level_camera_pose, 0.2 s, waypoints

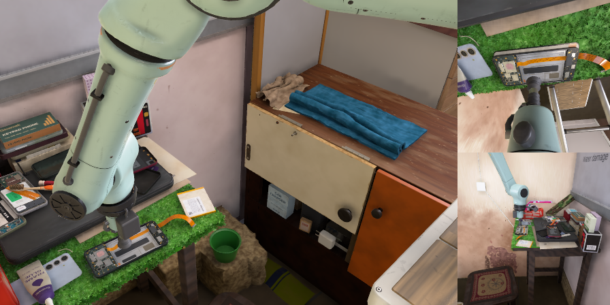R -175 586 486, 0 100 0, 74 0 67, 40. Camera 616, 1 62 79, 100 -1 0
R456647371500600500574500567040

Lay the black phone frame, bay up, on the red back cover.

R457649372500600500574500567000
